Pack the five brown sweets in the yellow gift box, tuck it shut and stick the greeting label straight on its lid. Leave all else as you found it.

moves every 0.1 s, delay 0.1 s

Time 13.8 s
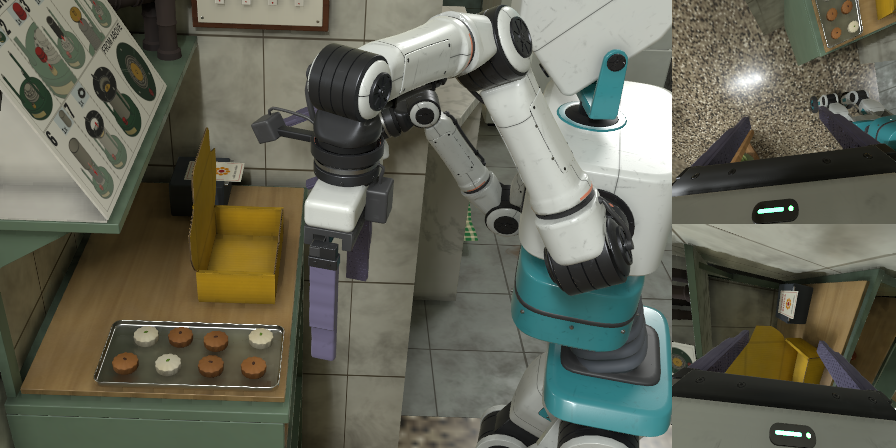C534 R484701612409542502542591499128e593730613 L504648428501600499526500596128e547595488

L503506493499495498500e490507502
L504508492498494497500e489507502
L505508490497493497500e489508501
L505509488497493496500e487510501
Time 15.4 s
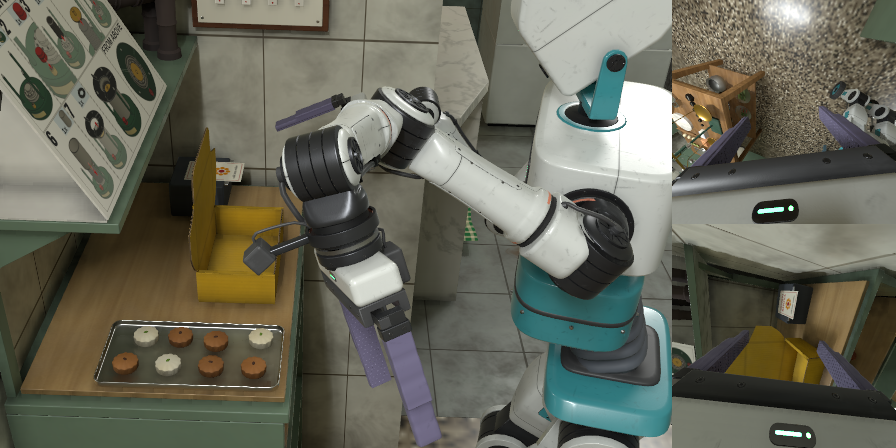C534 R483701612409542502542591499128e593730613 L521658403534590474471537589128e520622488

L515491484483488494500e484536499
L513488486482488495500e486538498
L511485489481490494500e487540496
L509482491479491494500e489542496
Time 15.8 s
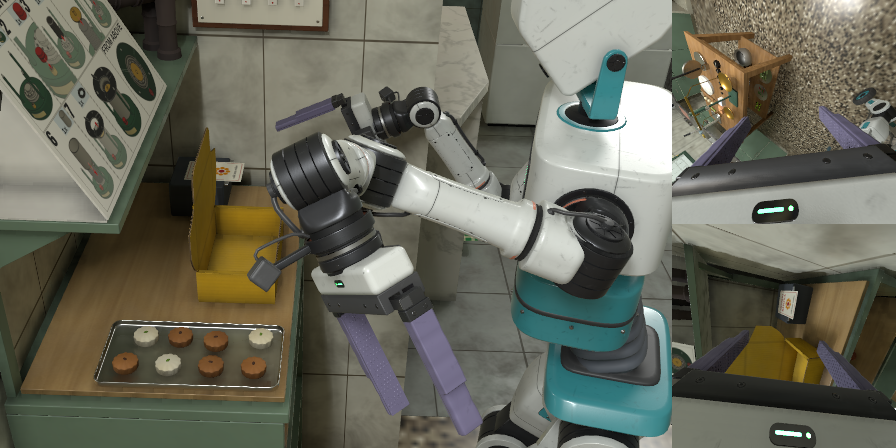C534 R483701612409542502542591499128e593730613 L527654397548578459461560569128e513637487

L506480493477492494500e491544495
L503478496476493494500e494545494
Re497501501 L501476499476494493500e497546491
L501474503476495490500e499547486
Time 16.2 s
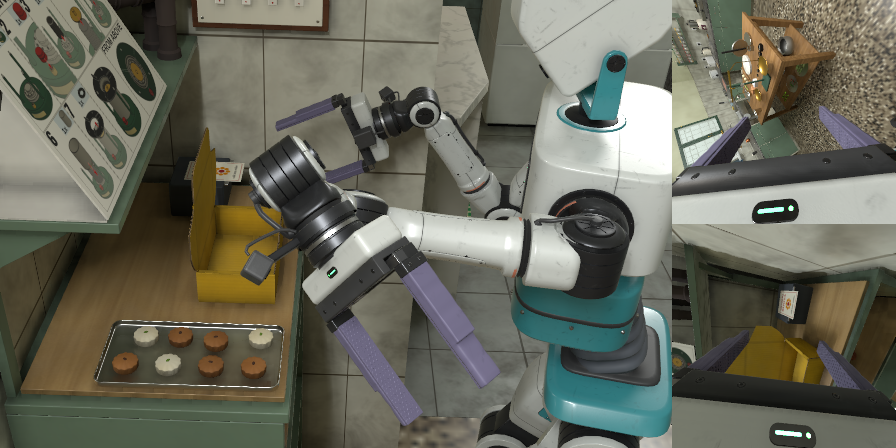C534 R484701612409542502542591499128e593731614 L529645395561555442462584539128e509656485

L504471505476495487500e503548484
L508468507477495483500e506547479
L512463511478492478500e510547471
L517456518479487473500e514545463
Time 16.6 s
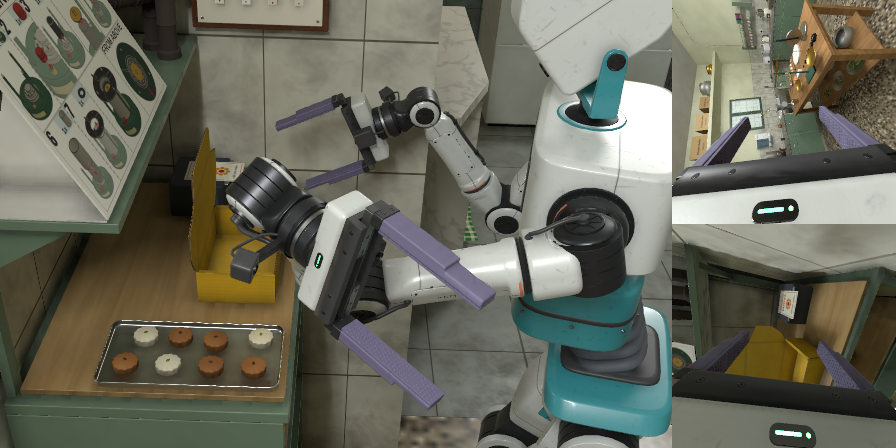C534 R484701612409542502542591499128e593730614 L532631398574516434482598504128e510677478

L520450528480482468500e519542457
L518446541482475465500e524537451
L510446557482468465500e528529445
L498451573482462467500e533521442
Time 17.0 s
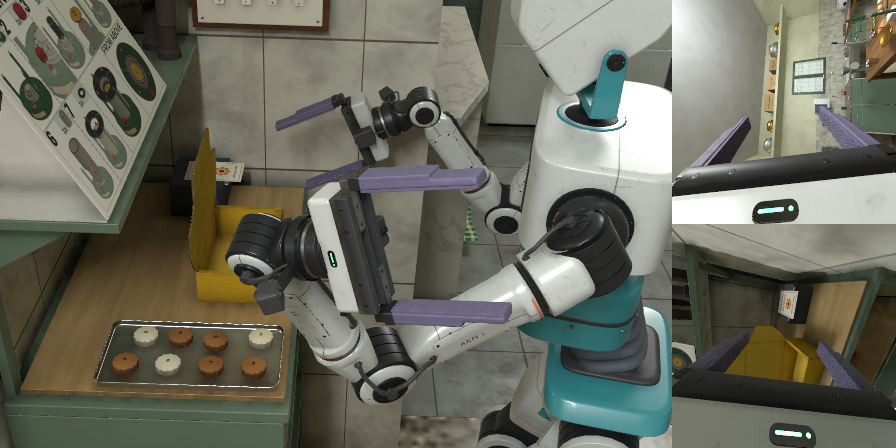C534 R483701612409542502542591499128e593730614 L539608413584460463535592480128e519695460

L483462588480457470500e536513441
L467480599478454475500e538504442
L451502605475453481500e539493444
L441524605471455486500e537483448
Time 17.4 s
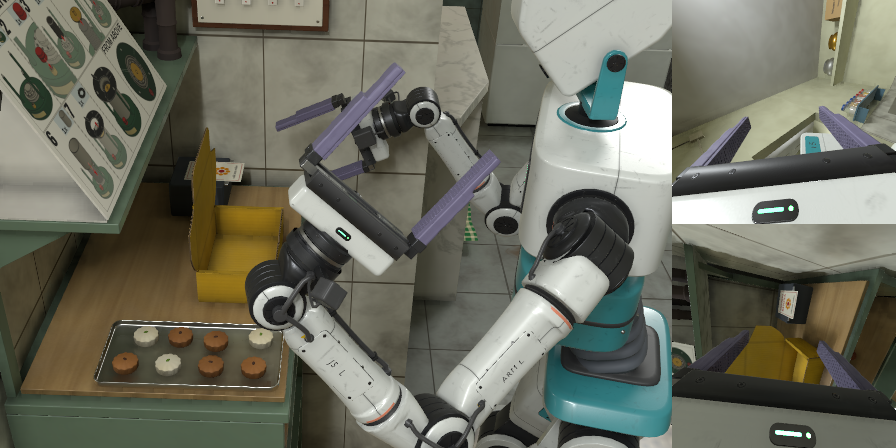C534 R484701612409542502542591499128e593730614 L527596452560426530578562495128e534702436

L436542599470461488500e531474454
L440547585475473488500e521471465
L453538565484486485500e510473478
L465525548493496480500e504479487
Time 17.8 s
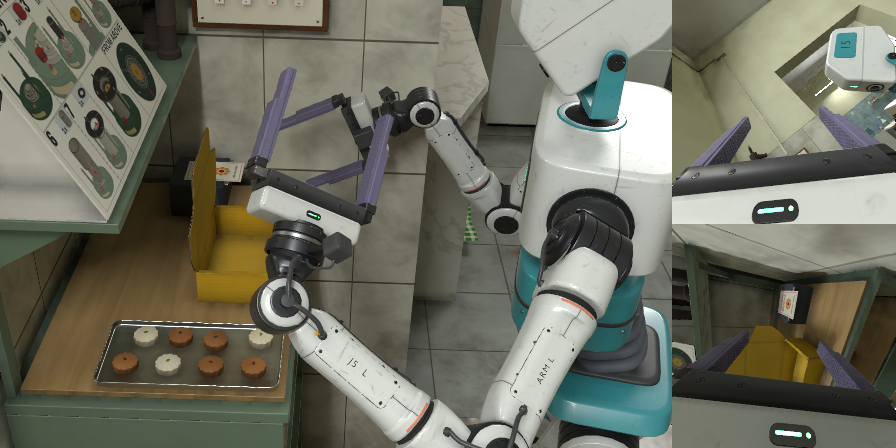C534 R484701612409542502542591499128e593730614 L500613492520439577587547515128e547693418

L471518538498500477500e500484493
L471519534499501475500e498486495
L470525532498501473500e498488496
L470533531497500471500e498488497
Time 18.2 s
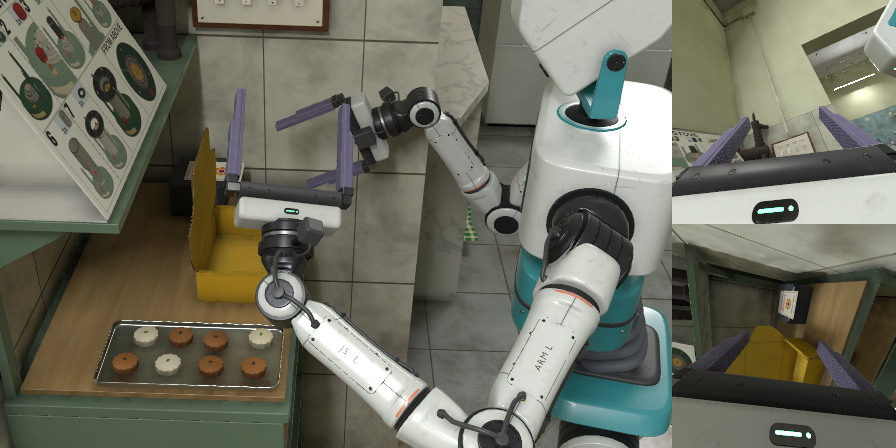C534 R484701612409542502542591499128e593730614 L486623508498438579598514513128e547686415

L471542530495499471500e499487496
L474552529493499471500e499487496
L478560526491498470500e500490497
L482568523489498470500e501490496
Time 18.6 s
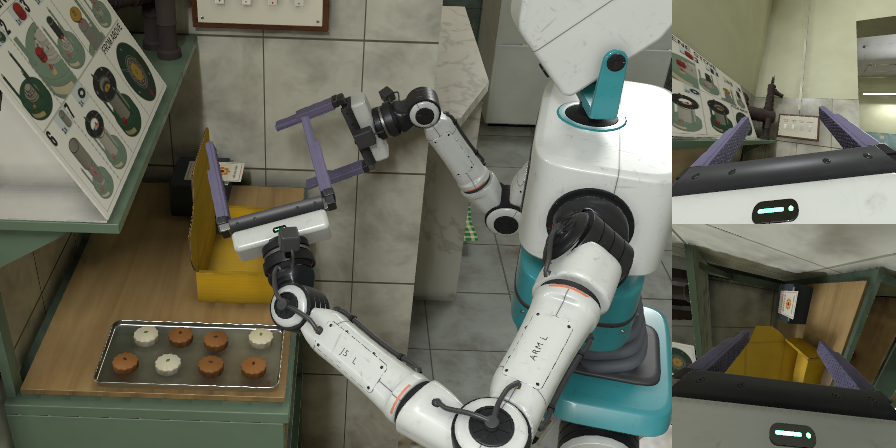C534 R483701612409542502542591499128e593730614 L474644521472451582594471515128e547681413

L487577520487497470500e500490497
L493584518484496470500e499490498
L500582515480497473500e498492499
L505568513479498479500e497495500
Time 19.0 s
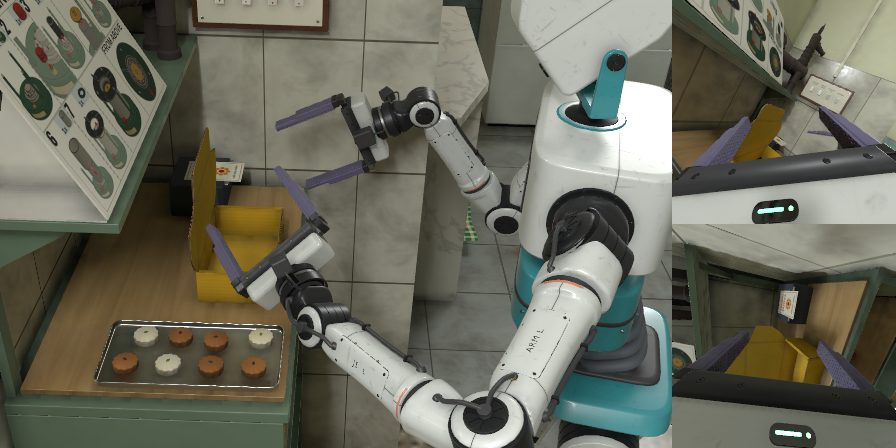C534 R483701612409542502542591499128e593730614 L469679530452486587571436529128e547678412

L507550511479498485500
L508535509480499491500
L506525506481500494500
L505517504482501497500e490497507
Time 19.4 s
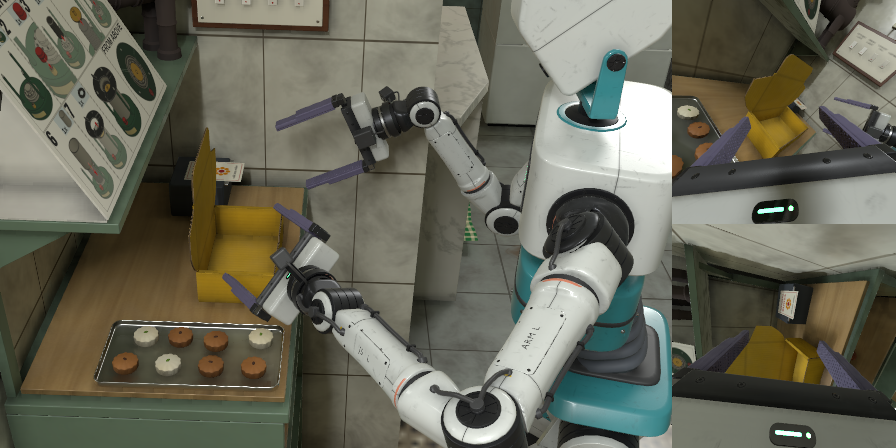C534 R484701612409542502542591499128e593730614 L472700534451522584556434550128e545677413

L504512502483501499500e491501507
L503509499484500499500e491502508
L501505496485500500500e491500508
L502504495485500501500e492500506
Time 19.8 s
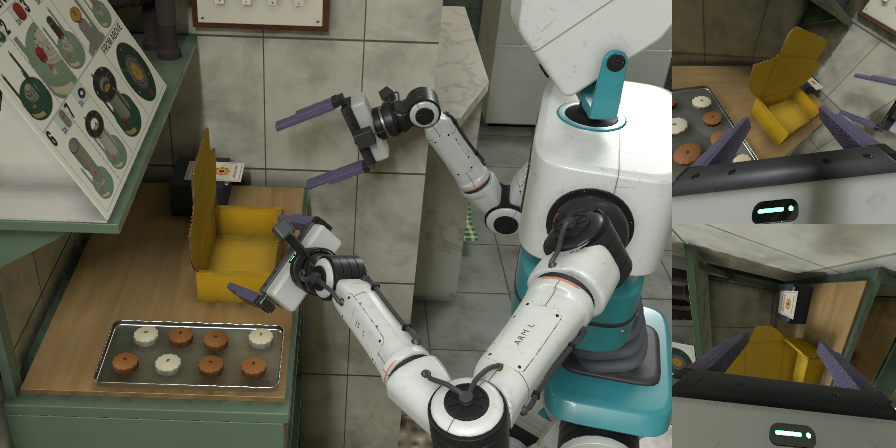C534 R483701612409542502542591499128e593730614 L473704534452542577555446564128e541676416

L502502493486500501500e492499507
L502501492486500501500e492500507
L502500490487499501500
L502500489488499501500
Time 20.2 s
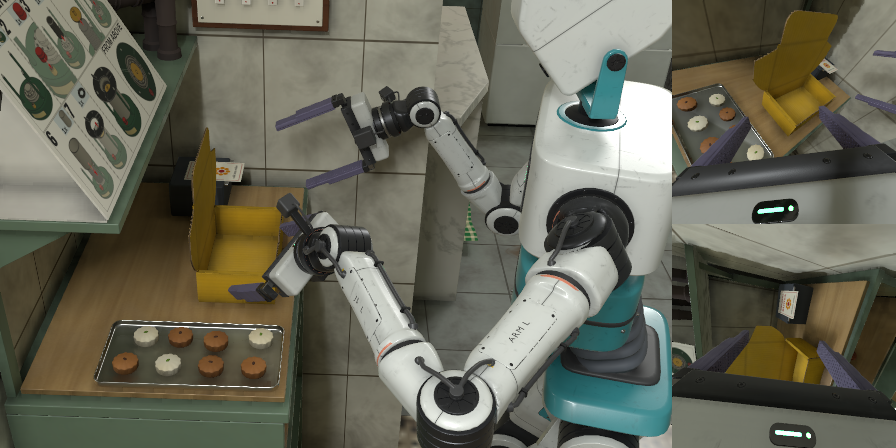C534 R483701612409542502542591499128e593730614 L474706531452559565555463575128e537676419

L502498489488499501500
L502498488489499501500e493500508
L502498488490499501500e495503506
L502498488490499500500
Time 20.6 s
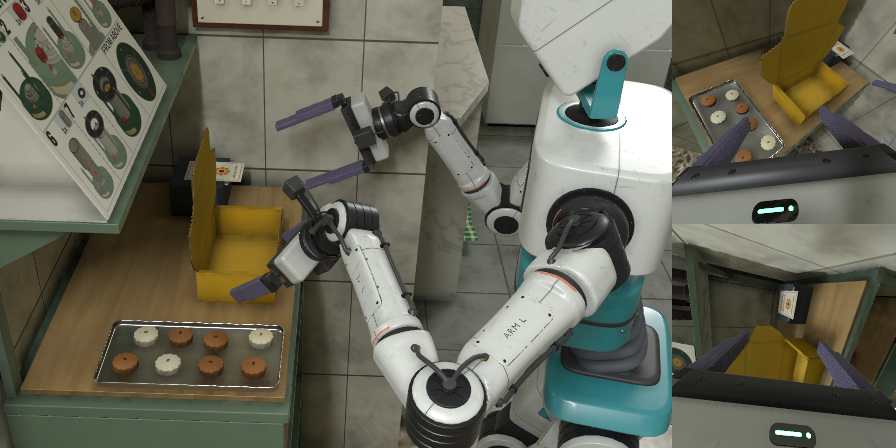C534 R483701612409542502542591499128e593730614 L475705526450569553554478581128e534675421

L502496488491499500500
L502496489492499501500
L502497490493499501500e496500504
L502497490493499501500e496502505
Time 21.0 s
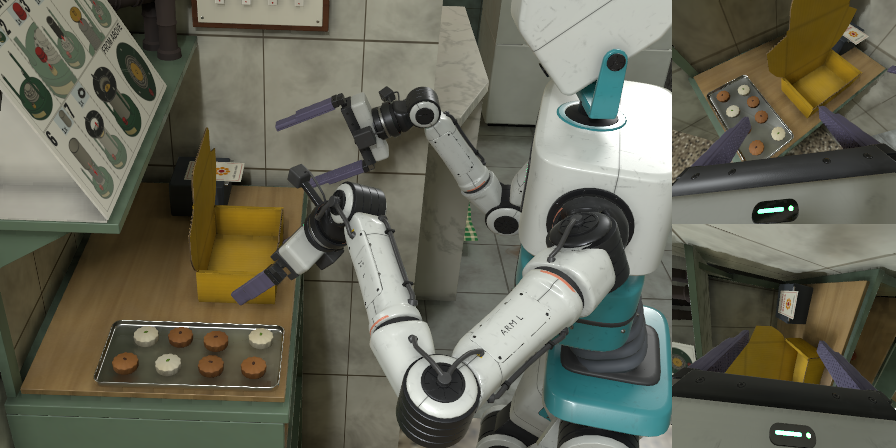C534 R483701612409542502542591499128e593730614 L476703521449575542553489584128e532674423

L501497491494499500500
L501497492495499500500
L501498493496499500500
L501498495496500501500
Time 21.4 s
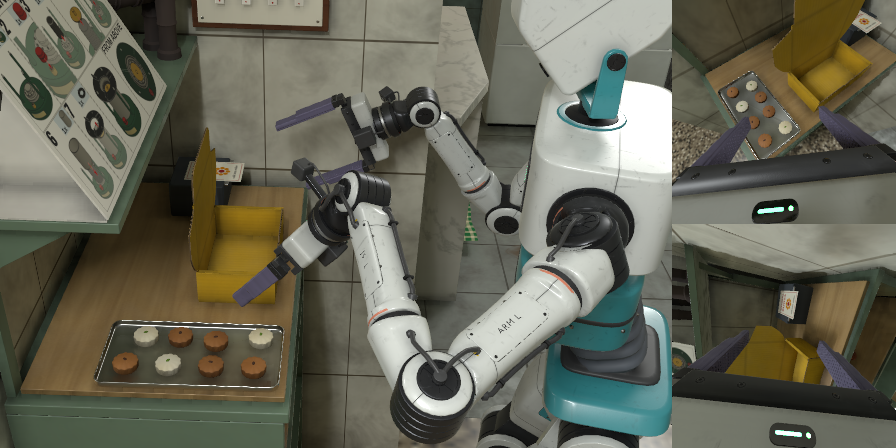C534 R483701612409542502542591499128e593730614 L477702517448578535552496585128e531674424

L501498496497500501500
L501498497498500500500
hold
hold
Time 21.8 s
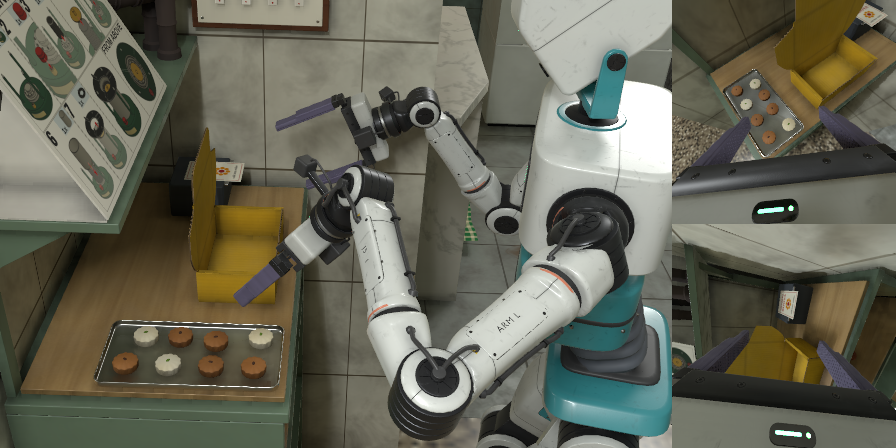C534 R483701612409542502542591499128e593730614 L477701515448579532552500585128e530673425

hold
R488494509500500500462 L481508496500500500487
R477488519500500500460 L462515493499499499474
R472486523500500500460 L455519492
R475487521 L456518492499500499462
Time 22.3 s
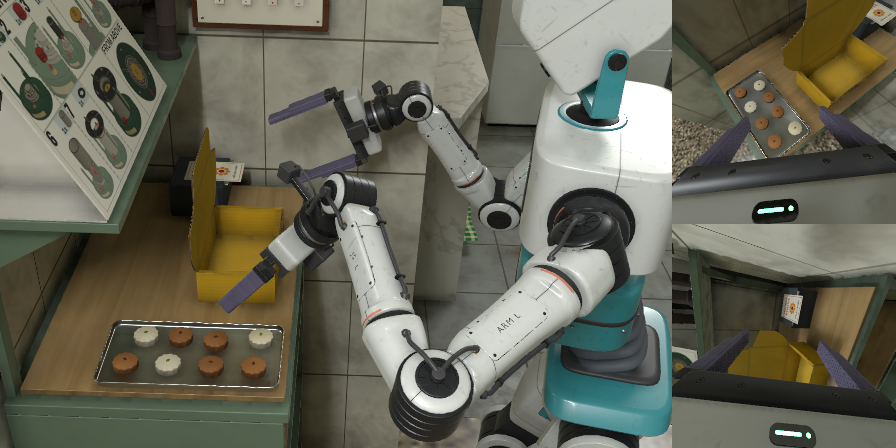C534 R478698616409542502542591499128e588727616 L469704513448579531552500586127e530674425

R486491512 L457517491499500499500
R495496504500501500460 L457517491499500499488
R499499500500501500463 L456518492
L456518492500500500487
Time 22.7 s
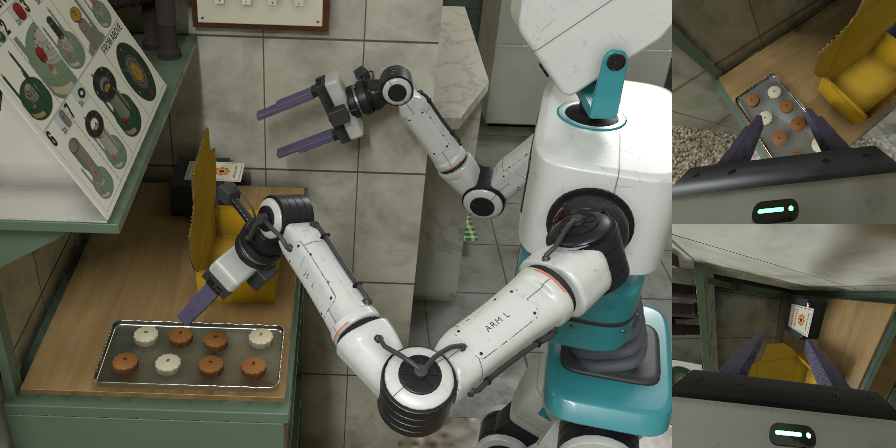C534 R471695621410543502543590499069e581723618 L450712509450581530552500585077e526677430

L456518491499499499500
L456517491499499499487
L456517492
L459516492499500500500
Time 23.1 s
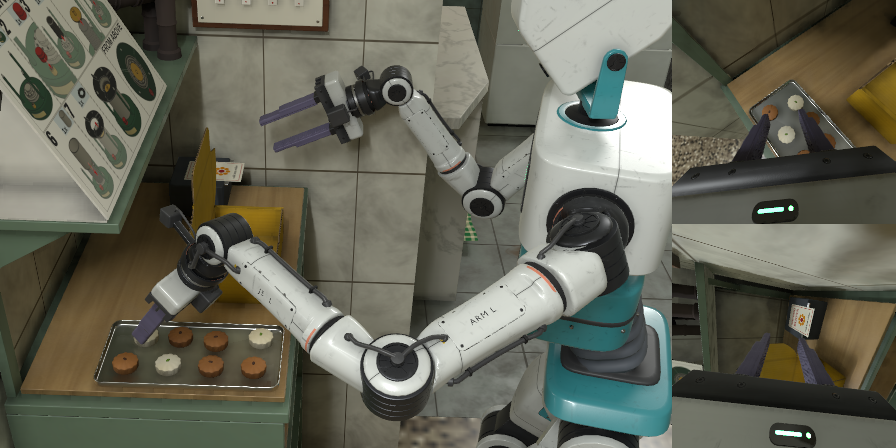C534 R471695621410543503543590499051e581723618 L433719505452582530552500586054e521679439

L474509495
L491502499
R501500500
L500500500500499501500
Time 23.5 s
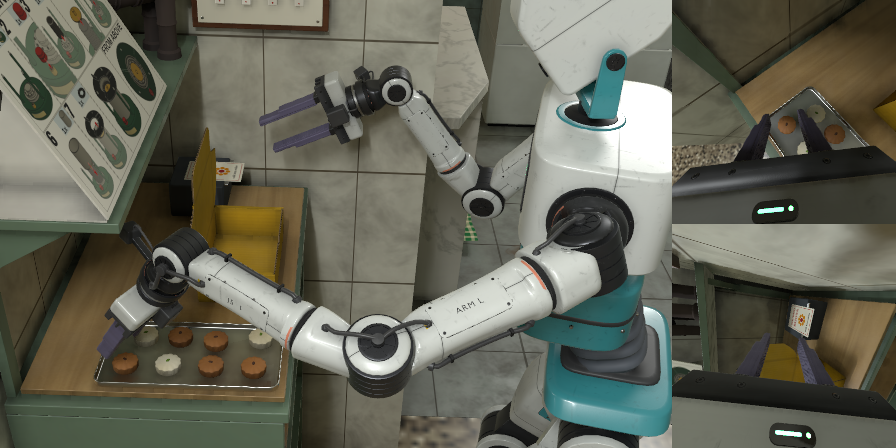C534 R471695621410543503543590499051e581723618 L420725503453583529552500585051e517679447

hold
hold
L500516501
L499530502
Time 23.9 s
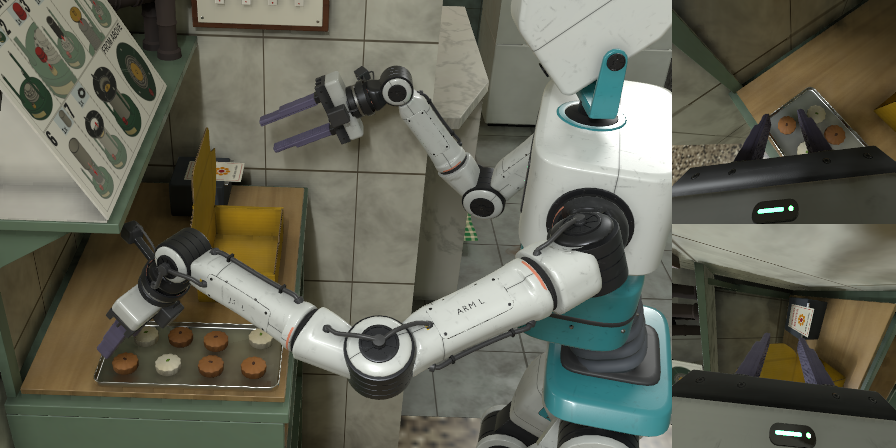C534 R471695621410543503543591499051e581723618 L420725503452583529551500586051e517680447

L499526502
L499512500
hold
L500501500
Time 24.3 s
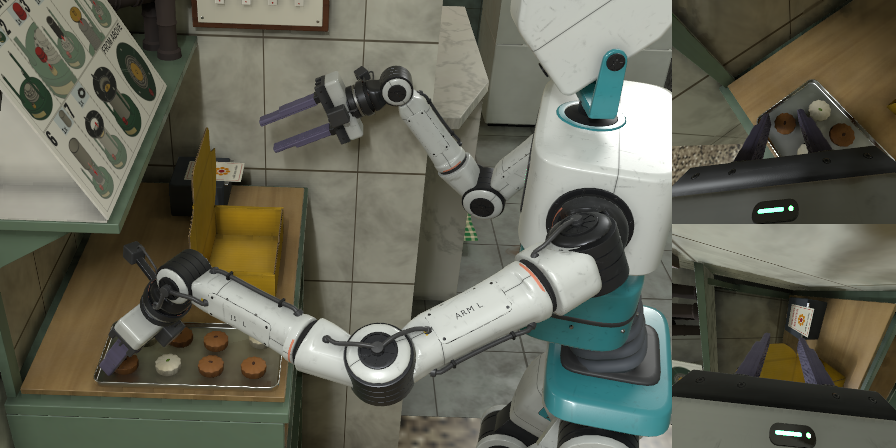C534 R471695621410543503543590499051e581723618 L419734503452583529551500586051e518684448

L500500500500500500484
hold
L500500500
hold
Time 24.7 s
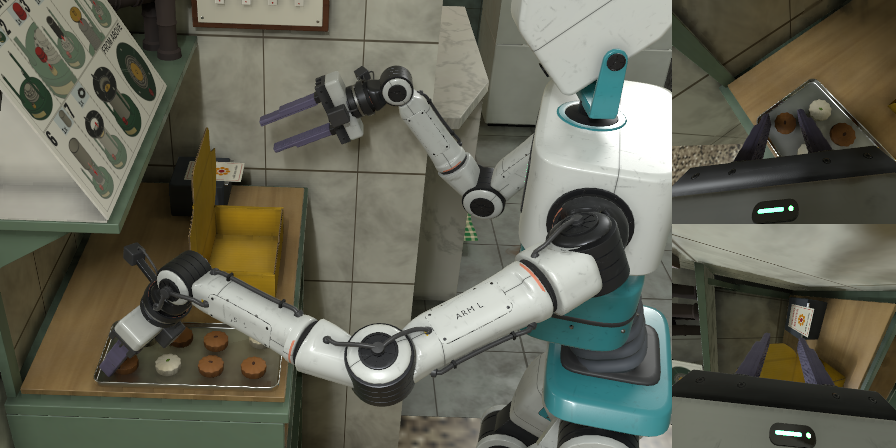C534 R471695621410543503543591499051e581723618 L419734503452583529551500586051e518684448

hold
hold
L500498500
L500485500500500500495
L500472500
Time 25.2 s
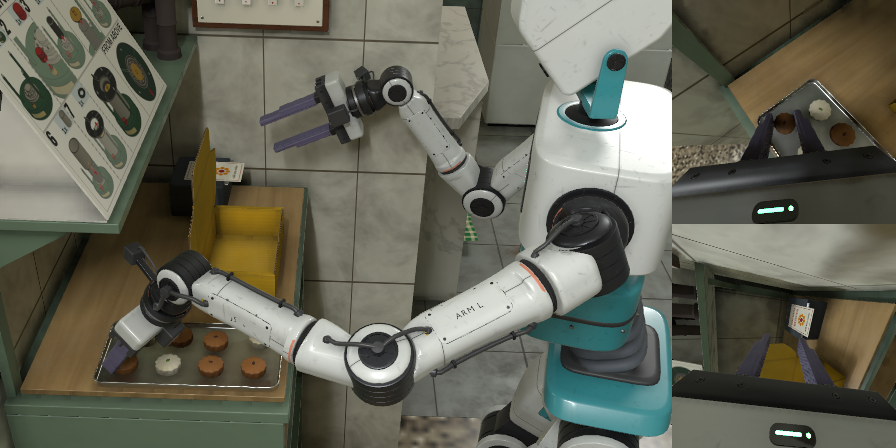C534 R471695621410543503543591499051e581723618 L419734503452583529551500586039e518684448

L501479500
L501493500
hold
hold
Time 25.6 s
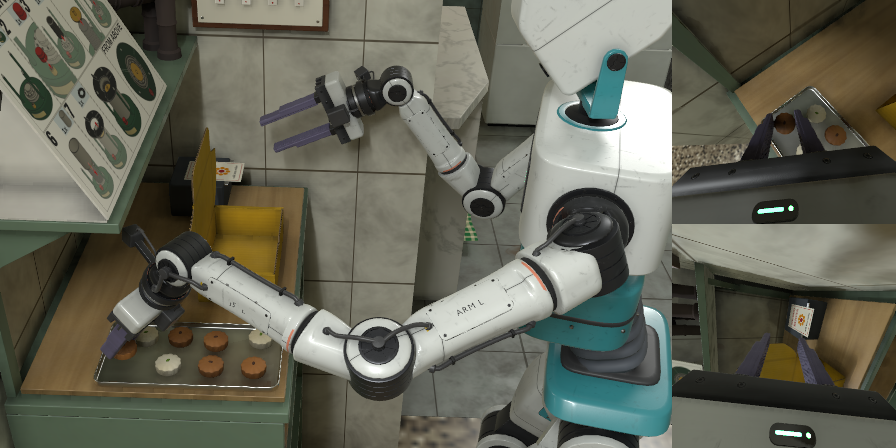C534 R471695621410543503543590499051e581723618 L420727503452583529551500586039e517681447

L513490511
L528482522e502494490
L536485528
L539491529
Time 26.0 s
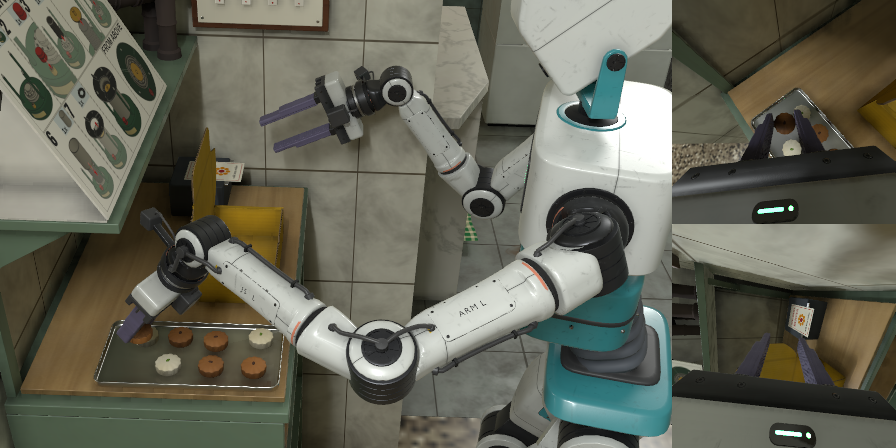C534 R471695621410543503542591499051e581723618 L427721509451582528551501586039e518680445

L540495531
L539495531
L538495533
L535495536
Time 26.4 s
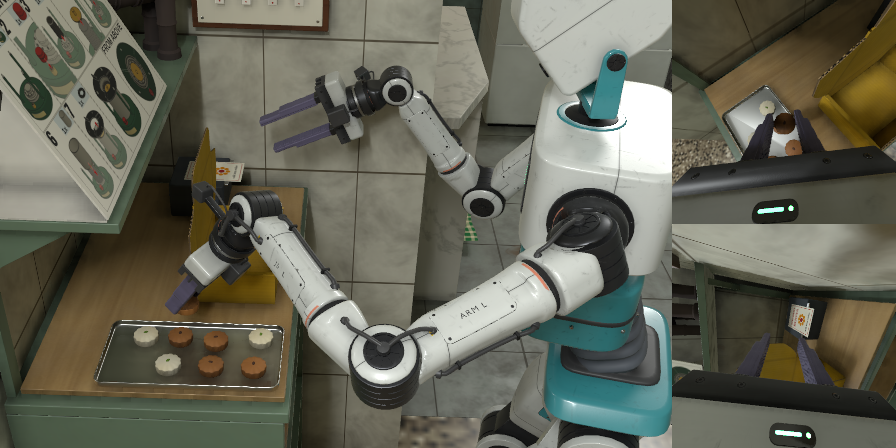C534 R471695621410543503543591499051e581723618 L444719524451582528551501586039e519681444

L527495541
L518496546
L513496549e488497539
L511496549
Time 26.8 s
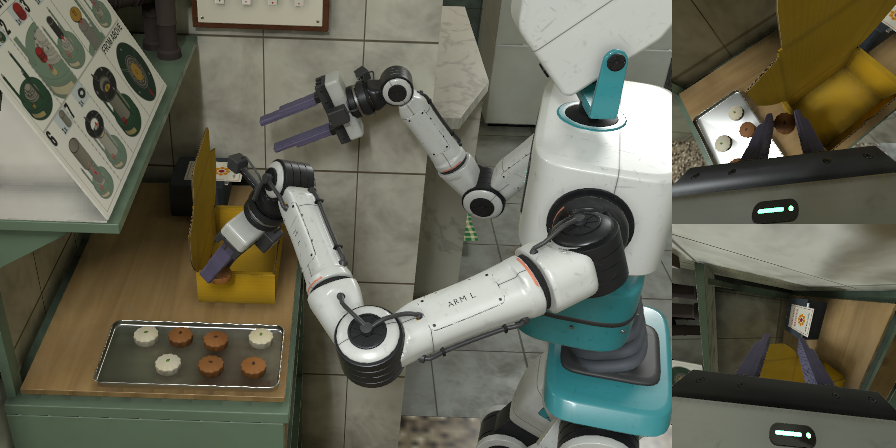C534 R471695621410543503543590499051e581723618 L454717543452583528551500586039e515682454

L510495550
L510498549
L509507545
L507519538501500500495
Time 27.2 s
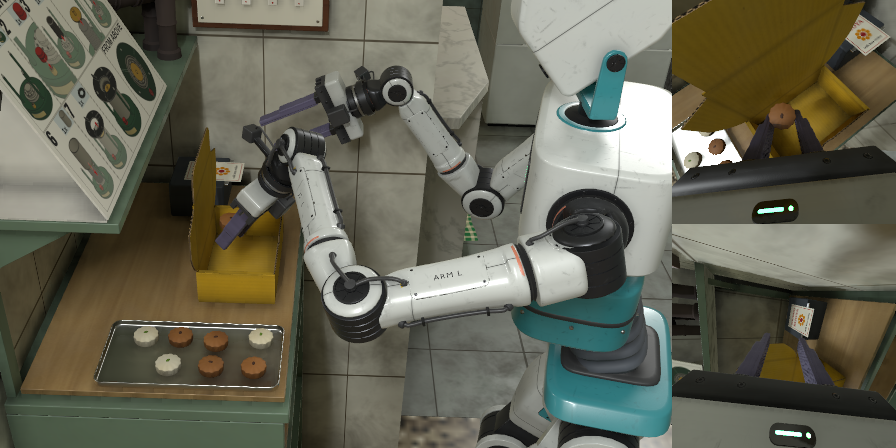C534 R471695621410543503543590499051e581723618 L458716565452583528551500586034e511680474

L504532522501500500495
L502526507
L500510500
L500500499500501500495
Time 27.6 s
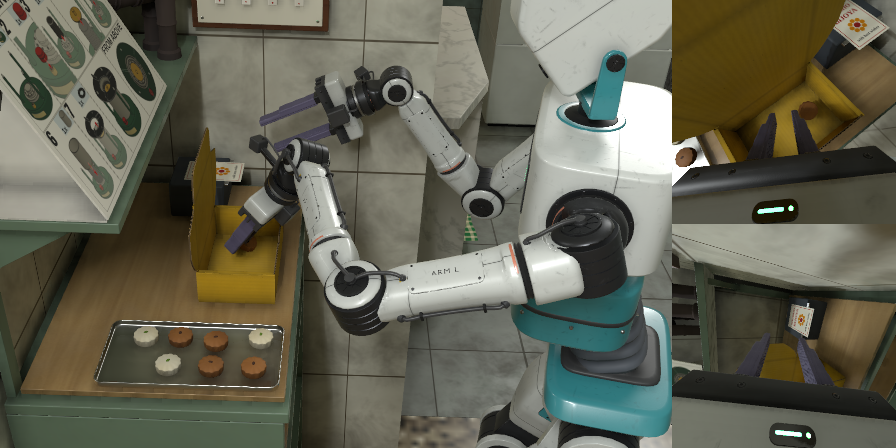C534 R471695621410543503543590499051e581723618 L459726573452583528551500586029e512685483

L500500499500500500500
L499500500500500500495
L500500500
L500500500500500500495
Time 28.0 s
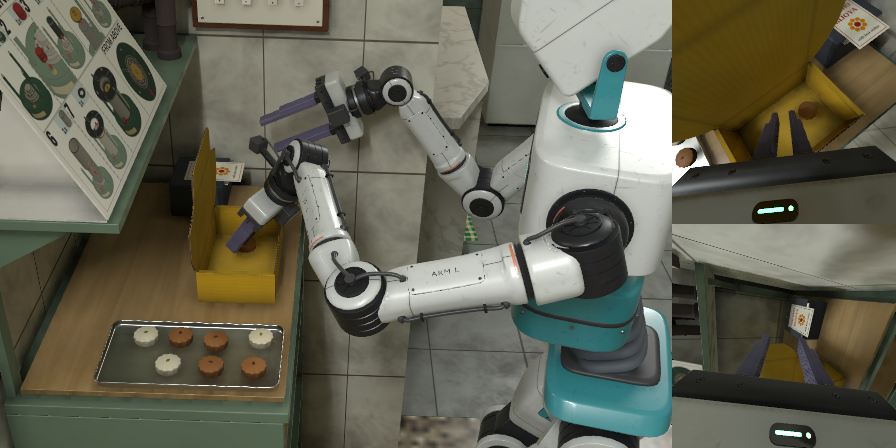C534 R471695621410543503543591499051e581723618 L459726572452583529552500586019e512685483

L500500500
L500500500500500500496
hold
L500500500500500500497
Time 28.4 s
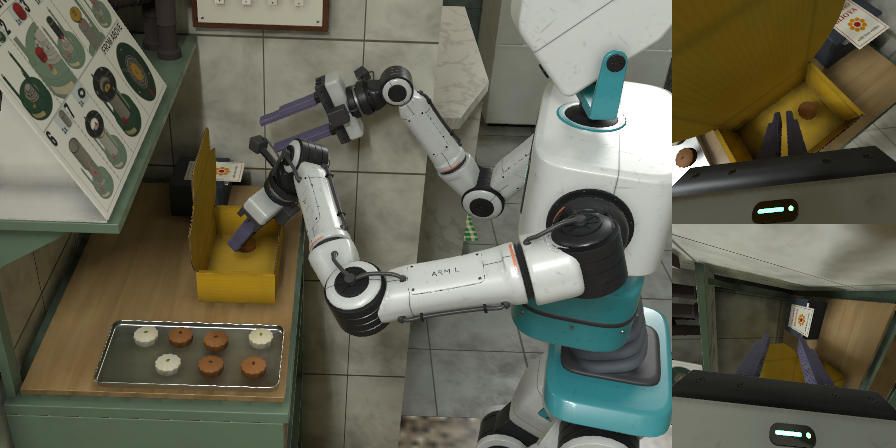C534 R471695621410543503543590499051e581723618 L459726573452583529551500586010e512685483

hold
L500500500500500500497
L501500503500503500540
L502501510500509500540
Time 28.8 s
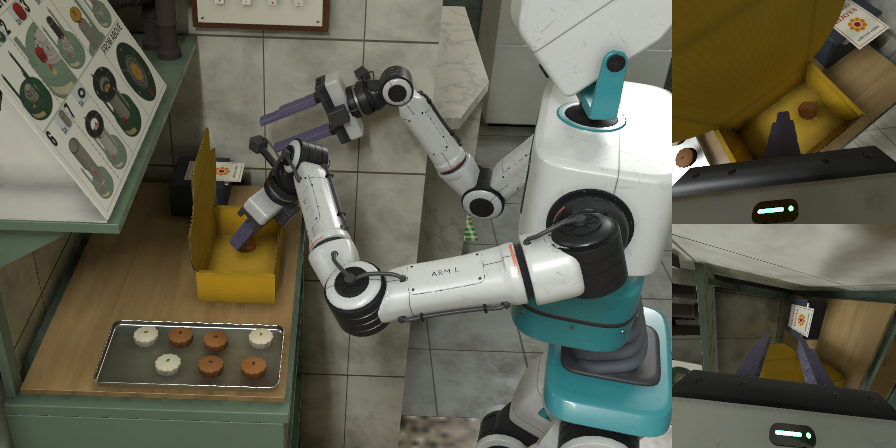C534 R471695621410543503543590499051e581723618 L459726573452583529552500585000e512685483

L502501514500514500540
L502501516500516500540
L502501516500516500538
L503501516501516500500
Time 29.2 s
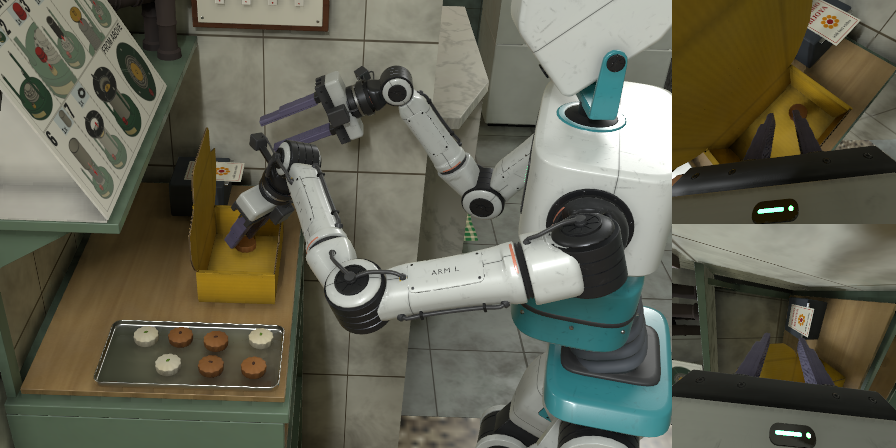C534 R471695621410543503543590499051e581723618 L460727579459583538569500573040e512685483

L503502515501516500500
L503503515500516500500
L503507514500514500500
L502517509500509500500
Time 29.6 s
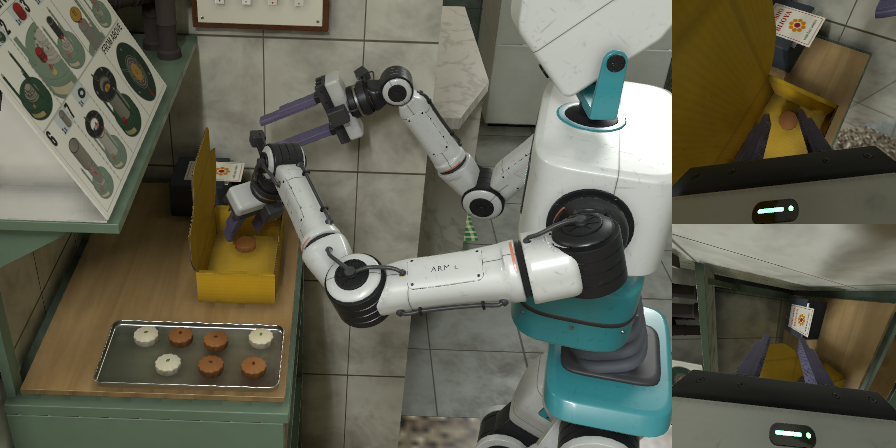C534 R471695621410543503543590499051e581723618 L461728586470583547584500554050e513684486

L501521504500505500500
L501514502
L500507501
hold
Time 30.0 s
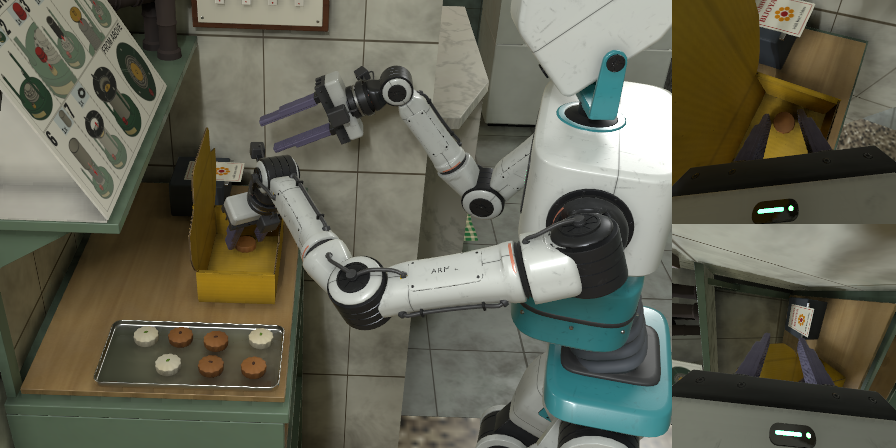C534 R471695621410543503543590499051e581723618 L462734588473583549588500548050e514687488

hold
L500500499500500500485
hold
hold
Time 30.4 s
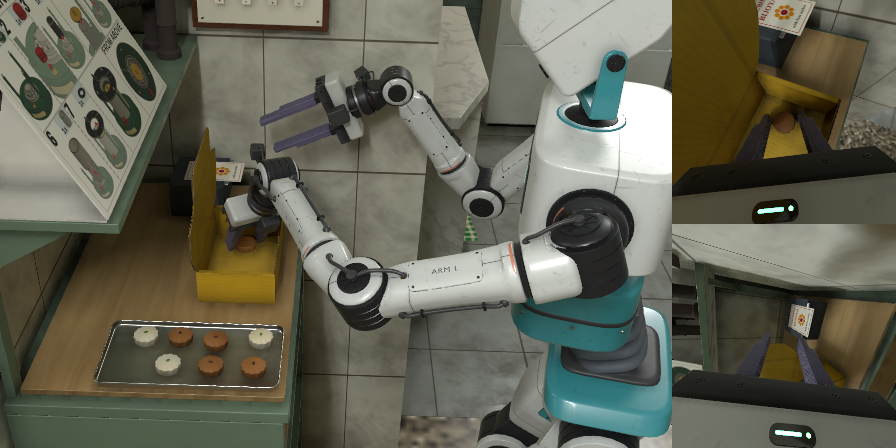C534 R471695621410543503543591499051e581723618 L462735588473583549588500548050e514687488

hold
L500498500
L500486500
L500473500500500500495
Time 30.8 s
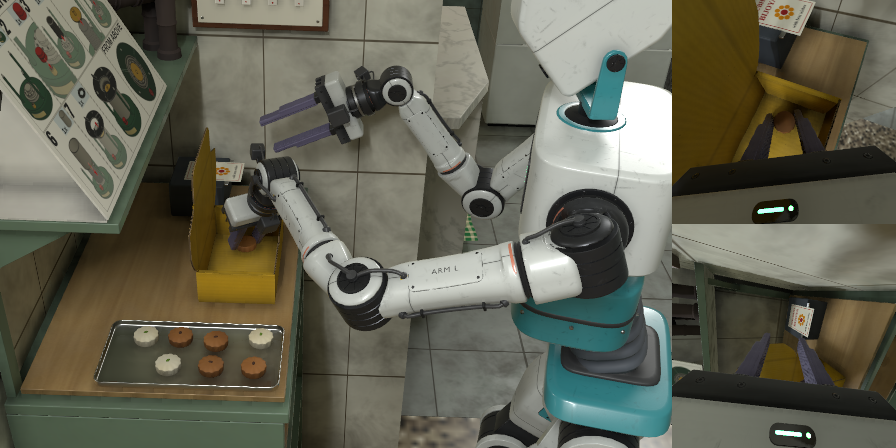C534 R471695621410543503543590499051e581723618 L462734587473583549588500548039e514687488

L500478500
L500491500
hold
hold
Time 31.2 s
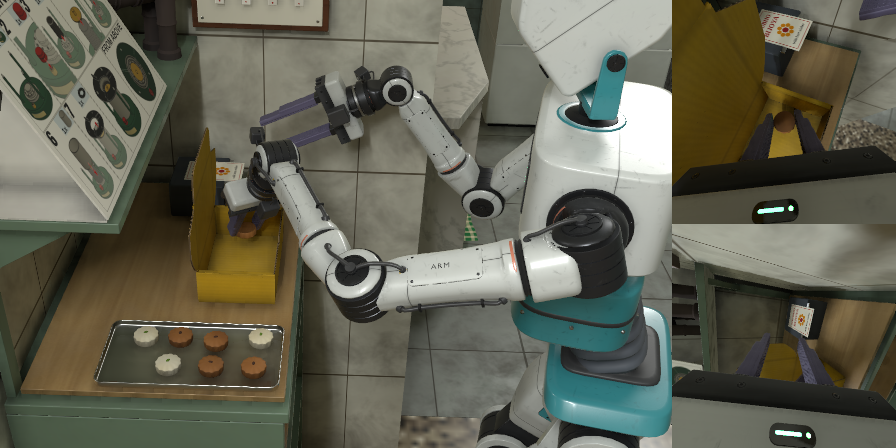C534 R471695621410543503543591499051e581723618 L462727587473583549588500548039e513684488

R500503486493495502500 L502480500505500500504e497495490
R500507471485489503500 L504462499510501499500e496494479
R501508465483487504500 L505463493515501498500
R501507466483487504500 L505475489518502497500
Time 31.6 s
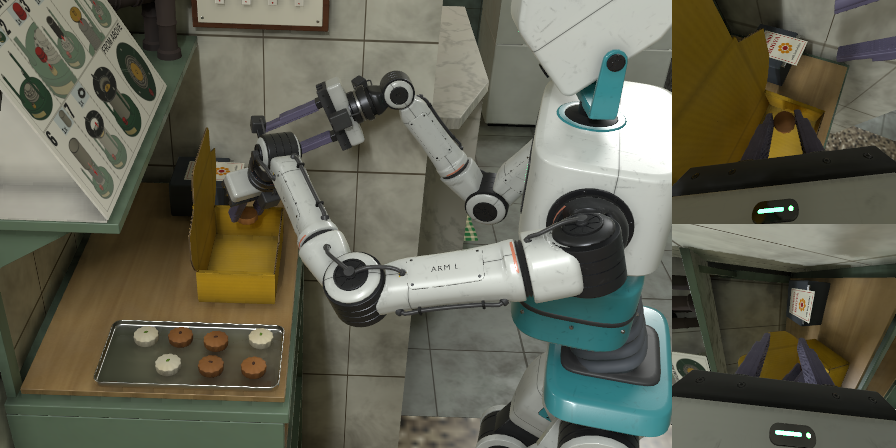C534 R472697613409539487541591490051e583725616 L463716587474578557588495547039e512682484

R500507466483488503500 L504484485520502497500
R501507466483488503500 L504487483520502497500
R501506467483487504500 L505489482520502497500
R501506468483487504500 L506490482521501497500
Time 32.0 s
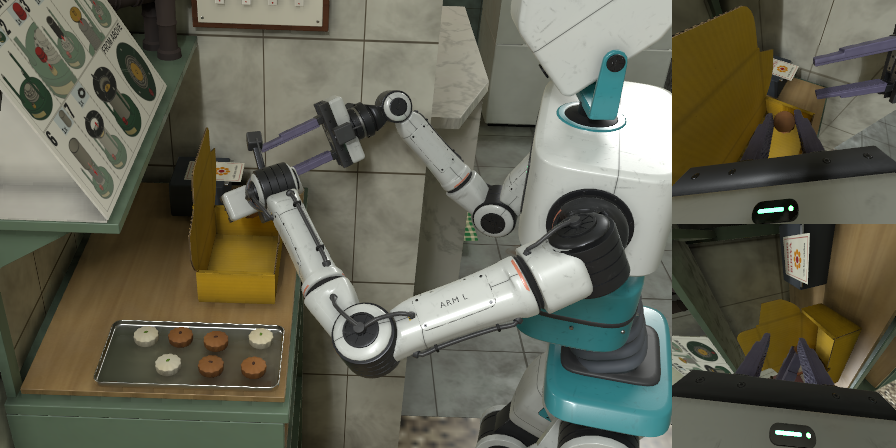C534 R472700598412529461540588474051e587729610 L465709580478558578589478541039e515691467

R502506468483487504500 L505490482521501497500
R503506467483487504503 L505489482520502497500
R502505468483488504500 L504489481520502498500
R502505469483488504500 L505489481520501498500
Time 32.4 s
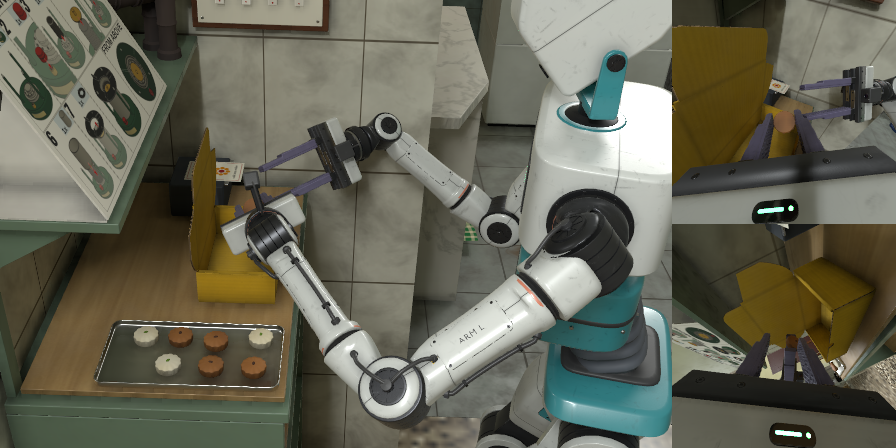C534 R474702584421511439542581460051e589731604 L468704572481532593588464530039e524702454

R503505469483487504500 L504489480520501497500
R503505471484488503500 L504489481519501497500
R502503483491493502500 L502494488512501499500
R501500495
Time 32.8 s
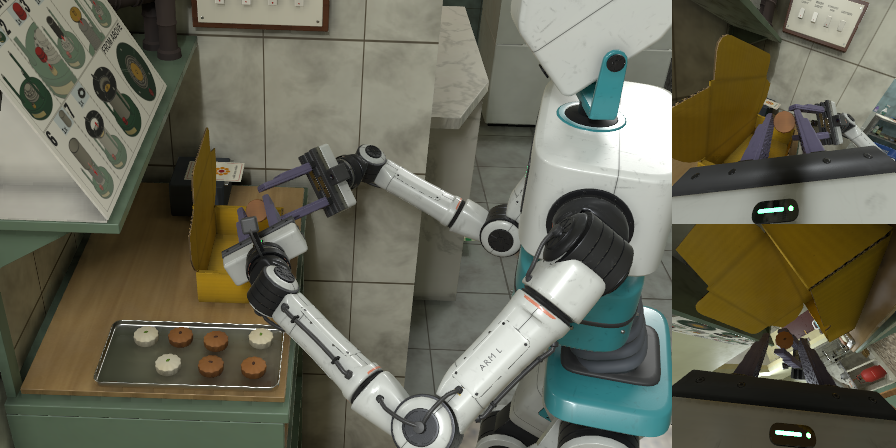C534 R475704571433491426547572449054e588732597 L470700564483505598587455518039e535713449

L501500501501500500500
R500500500
hold
hold
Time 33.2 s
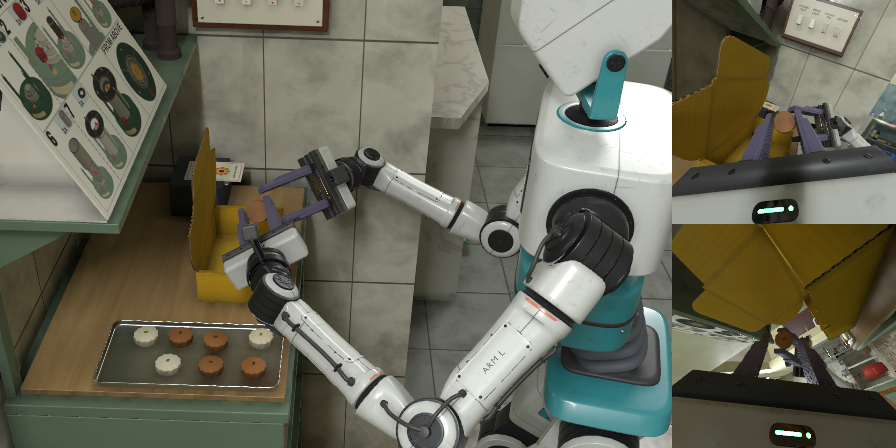C534 R475704571433490426546572449054e588732596 L470700563483503598588455517039e537715450

hold
R495500494
R489499487
R486498484
R487498486
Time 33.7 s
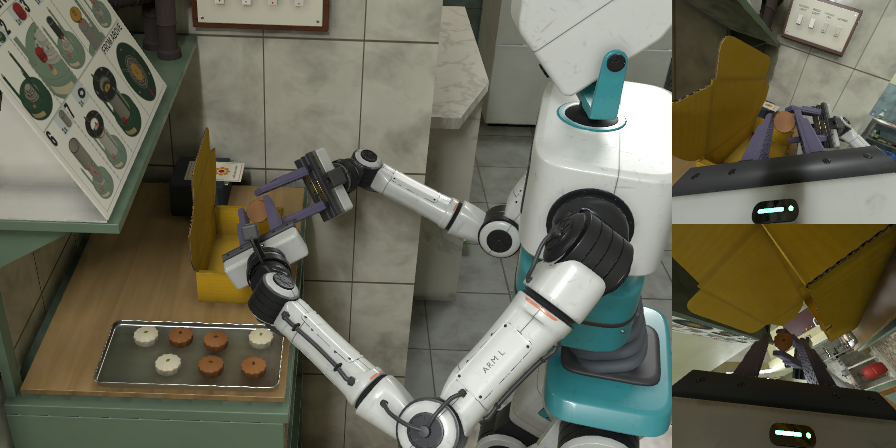C534 R473704568433490426547572449054e587731595 L470700563483503598588455517039e537715450

R491499490
R494499494
R497499497
hold
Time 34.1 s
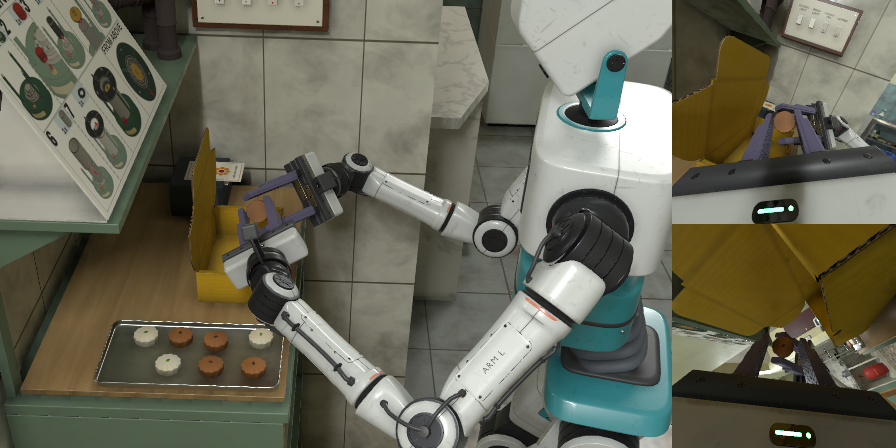C534 R469703563433490426547572449054e584729593 L470700563483503598588455517039e537715450

hold
R500500500499500500494
hold
hold
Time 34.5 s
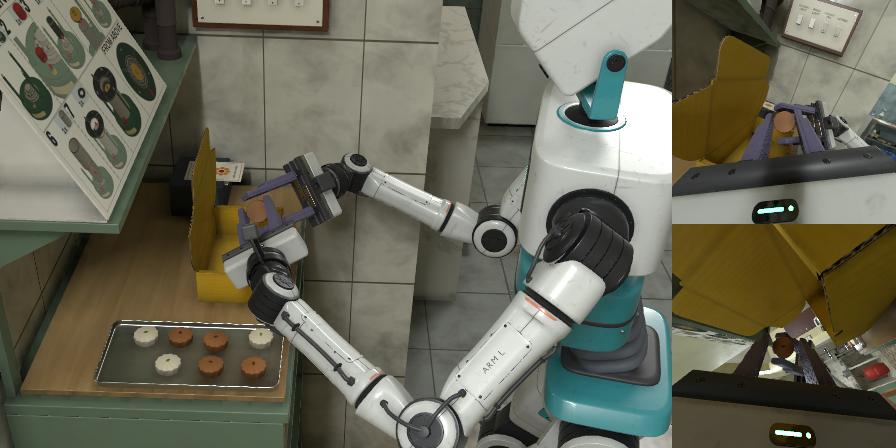C534 R469703563433490426547572448054e583729593 L470700563483503598588455517039e537715450

hold
R500500500500500500494
hold
R500500500500500500494
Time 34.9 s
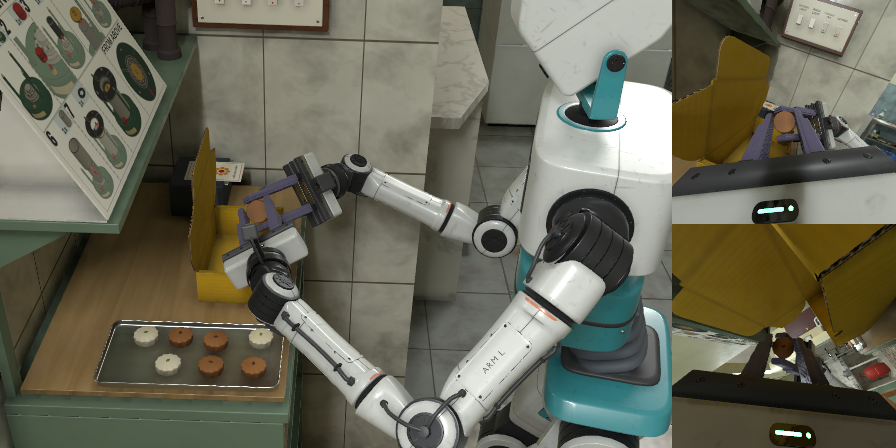C534 R469703563433490426547572448042e583729593 L470700563483503598588455517039e537715450

hold
R500500500500500500494
hold
hold
hold
L500499500500500500512
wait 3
